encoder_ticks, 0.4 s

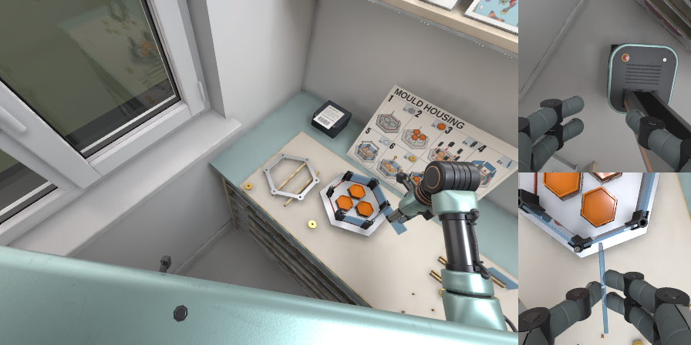R joints 2 21 105 21 -105 64, 428 -342 157, 2 -2 -100, 52 -86 3, 0, tips 0 -9 145, 12 7 146, -12 7 146. L joints -55 1 136 0 -81 91, 131 240 107, 0 0 -100, 0 -100 0, 38, tips 0 28 146, 12 -27 147, -12 -27 147. Torso joints 930. Base. Camera 118 9 826, 51 8 -86, 15 -99 0
2074,2290,3238,2283,855,2776,0,0,-9,145,12,7,146,-12,7,146,1420,2061,3594,2053,1130,3082,38,0,28,146,12,-27,147,-12,-27,147,930,0,0,2048

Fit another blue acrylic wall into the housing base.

2171,2037,3159,2015,823,2797,1,0,4,138,12,-2,142,-12,-4,141,1420,2061,3594,2054,1131,3082,38,0,28,146,12,-27,147,-12,-27,147,930,0,0,2048
